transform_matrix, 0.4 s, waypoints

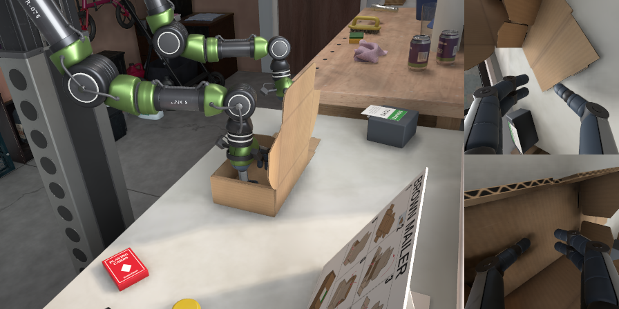R 535 -17 32, 10 51 -85, 15 84 52, 37, tips 0 -27 145, 12 28 146, -12 28 146. L 549 281 61, 50 -60 -63, -40 49 -78, 40, tips 0 29 146, 12 -28 146, -12 -28 146. Base. Camera 883 -858 607, -39 78 -49, 91 40 -8
right matrix: -0.983 0.155 0.096 0.535 0.182 0.838 0.514 -0.017 -0.001 0.523 -0.852 0.032; gripper: 0.037; thumb: 0.000 -0.027 0.145; index: 0.012 0.028 0.146; middle: -0.012 0.028 0.146
left matrix: -0.770 -0.397 0.500 0.549 -0.639 0.485 -0.597 0.281 -0.006 -0.779 -0.627 0.061; gripper: 0.040; thumb: 0.000 0.029 0.146; index: 0.012 -0.028 0.146; middle: -0.012 -0.028 0.146
base: 0.000 0.000 0.000

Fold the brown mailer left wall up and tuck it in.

right matrix: -0.984 0.154 0.092 0.533 0.179 0.834 0.522 -0.017 0.004 0.530 -0.848 0.020; gripper: 0.065; thumb: 0.000 -0.055 0.146
left matrix: -0.746 -0.420 0.516 0.551 -0.666 0.478 -0.573 0.285 -0.006 -0.771 -0.636 0.047; gripper: 0.039
